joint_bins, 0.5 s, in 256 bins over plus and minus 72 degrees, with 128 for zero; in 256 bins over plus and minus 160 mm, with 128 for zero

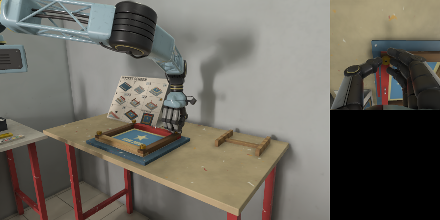R joints 46 97 73 91 82 -75 29, 753 -36 69, -3 -2 -100, -95 -32 3, 19, tips 0 -19 174, 30 14 176, 0 23 178, -30 15 176. Torso joints 781. Camera 168 -948 433, 48 84 -25, 86 -50 -2

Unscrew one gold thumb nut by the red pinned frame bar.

127 125 124 129 129 132 49 6 128 129 129 128 127 128 128 127 127 128 128 128 128
